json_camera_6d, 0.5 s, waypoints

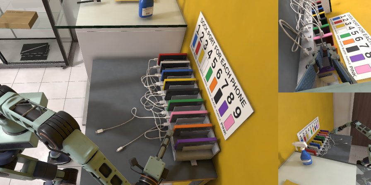R 121 178 769, 46 -70 55, 4 -60 -80, 15. Base. Camera 802, 4 -61 -79
{"arm": {"position": [0.121, 0.178, 0.769], "rotation": [-0.889, -0.390, 0.242, 0.045, -0.599, -0.800], "gripper": 0.015}, "base": [0.000, 0.000, 0.000]}

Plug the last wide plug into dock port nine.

{"arm": {"position": [0.117, 0.183, 0.765], "rotation": [-0.888, -0.389, 0.246, 0.044, -0.603, -0.796], "gripper": 0.025}, "base": [0.000, 0.000, 0.000]}
